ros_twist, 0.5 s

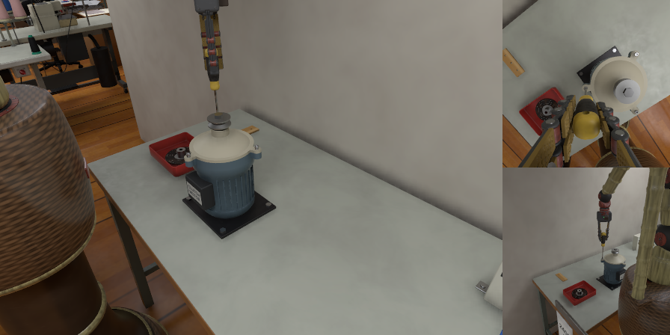R 547 6 366, 0 -1 -100, -33 -94 1, 31. Base. Camera 278 -806 623, 33 76 -55, 90 -43 -5

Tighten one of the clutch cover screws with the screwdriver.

twist: {linear: {x: -0.006, y: -0.002, z: 0.000}, angular: {x: 0.01, y: -0.01, z: -2.15}}
gripper: {position: 0.000}
cmd_vel: {linear: {x: 0.000, y: 0.000}, angular: {z: 0.000}}
